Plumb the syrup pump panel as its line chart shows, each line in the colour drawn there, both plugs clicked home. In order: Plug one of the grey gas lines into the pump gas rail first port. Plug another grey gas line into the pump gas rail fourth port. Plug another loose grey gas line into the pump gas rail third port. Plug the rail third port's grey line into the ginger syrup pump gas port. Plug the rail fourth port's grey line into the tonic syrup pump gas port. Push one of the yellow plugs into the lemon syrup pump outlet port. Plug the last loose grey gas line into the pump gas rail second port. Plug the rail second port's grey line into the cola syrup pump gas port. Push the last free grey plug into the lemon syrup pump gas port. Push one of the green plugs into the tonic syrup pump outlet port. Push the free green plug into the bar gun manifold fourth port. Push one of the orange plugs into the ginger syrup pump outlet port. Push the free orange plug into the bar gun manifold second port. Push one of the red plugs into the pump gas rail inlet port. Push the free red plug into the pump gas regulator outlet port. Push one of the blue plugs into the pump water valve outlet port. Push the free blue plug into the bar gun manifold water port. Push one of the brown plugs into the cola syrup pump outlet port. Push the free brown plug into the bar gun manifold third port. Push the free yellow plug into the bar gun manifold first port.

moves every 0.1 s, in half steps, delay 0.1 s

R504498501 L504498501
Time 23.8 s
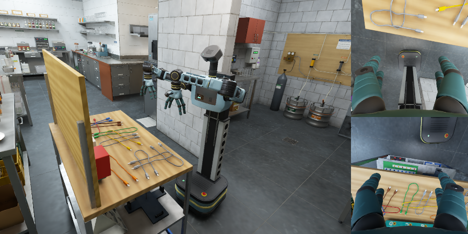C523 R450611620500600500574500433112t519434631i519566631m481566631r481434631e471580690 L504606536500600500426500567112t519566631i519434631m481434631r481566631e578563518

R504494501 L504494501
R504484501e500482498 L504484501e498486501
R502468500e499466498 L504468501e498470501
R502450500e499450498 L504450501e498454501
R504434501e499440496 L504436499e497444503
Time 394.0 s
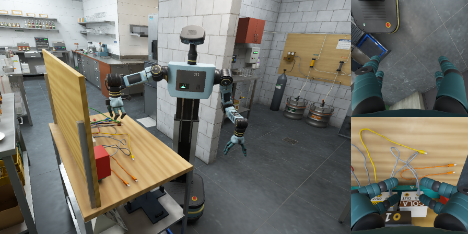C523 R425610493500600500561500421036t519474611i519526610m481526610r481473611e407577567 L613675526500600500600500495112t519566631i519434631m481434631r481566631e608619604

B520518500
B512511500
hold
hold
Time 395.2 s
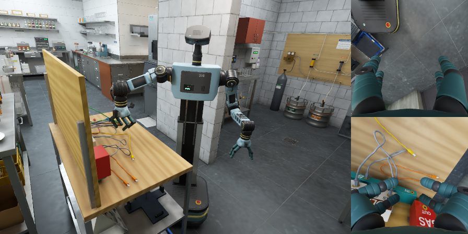C523 R437618477501600501590500456036t519474611i519526610m481526610r481473611e418580550 L619675518500600500600500495112t519566631i519434631m481434631r481566631e615620595

R543554442498408501500
R545554441498408500500
R543556442498408501500
R543554442498408501500
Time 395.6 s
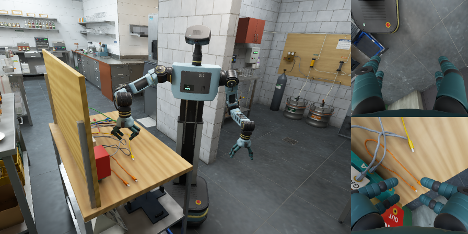C523 R444627467501600501600499507036t519474611i519526610m481526610r481473611e424584541 L619675518500600500600500495112t519566631i519434631m481434631r481566631e615619595

R541556442496408501500
R540568438496410499500
R536580435498416500500
R523586440498440501500
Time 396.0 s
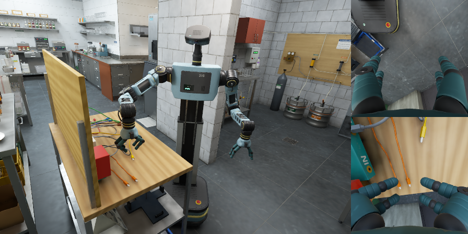C523 R450637457501600501583499556036t519474611i519526610m481526610r481473611e432586533 L619675518500600500600500495112t519566631i519434631m481434631r481566631e615619595

R512584451498464501500
R502572467
R497556479
R497534489
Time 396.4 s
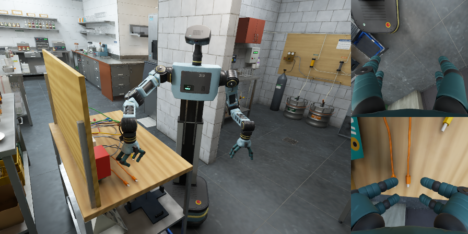C523 R452651449501600501569499573036t519474611i519526610m481526610r481473611e443588525 L619675518500600500600500495112t519566631i519434631m481434631r481566631e615619595

hold
hold
hold
hold
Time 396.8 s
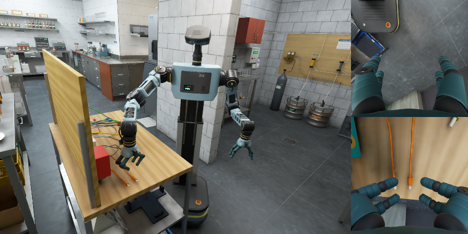C523 R452654447500600500569500573036t519474611i519526610m481526610r481473611e446588523 L619675518500600500600500495112t519566631i519434631m481434631r481566631e615619595

hold
hold
R498498501
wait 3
R496516507t500503499i500496499m500496499r500504498
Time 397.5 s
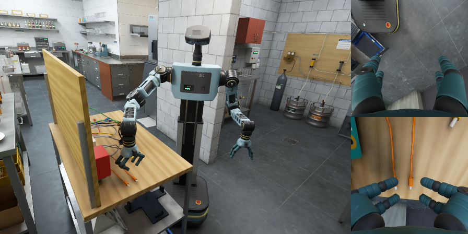C523 R452654447500600500569500572036t519474611i519526610m481526610r481473611e446588523 L619675518500600500600500495112t519566631i519434631m481434631r481566631e615619595

R493534511r500508498
R490556516501500502500t500503499r500503498
R488566518t500503499i500495499m500495499r500504499
R490568516t500502498i500497498m500497498r500503498
